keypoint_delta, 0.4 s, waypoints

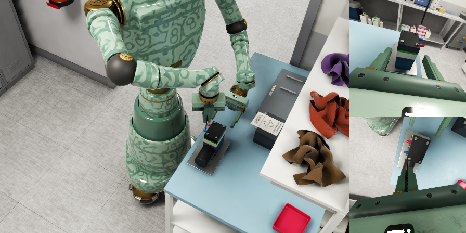R 127 1083 878, 3 100 3, 100 -3 1, 3. L 204 1192 960, -49 25 -83, -86 0 51, 76. Base. Camera 1296, 1 77 63, 100 -1 0

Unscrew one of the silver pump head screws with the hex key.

R508505506499499493490500493 L500500500500501500500501501 B500500500
